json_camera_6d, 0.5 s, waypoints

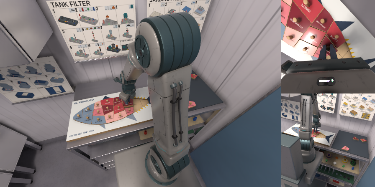R -86 52 721, -12 60 79, 51 -65 56, 12. Base. Head -17 49. Camera 641, 0 -66 -75
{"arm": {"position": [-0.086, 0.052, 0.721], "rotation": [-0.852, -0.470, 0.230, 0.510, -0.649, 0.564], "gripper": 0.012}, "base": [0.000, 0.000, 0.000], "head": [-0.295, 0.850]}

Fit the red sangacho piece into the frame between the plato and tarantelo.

{"arm": {"position": [-0.087, 0.065, 0.736], "rotation": [-0.852, -0.470, 0.230, 0.510, -0.649, 0.565], "gripper": 0.000}, "base": [0.000, 0.000, 0.001], "head": [-0.296, 0.850]}
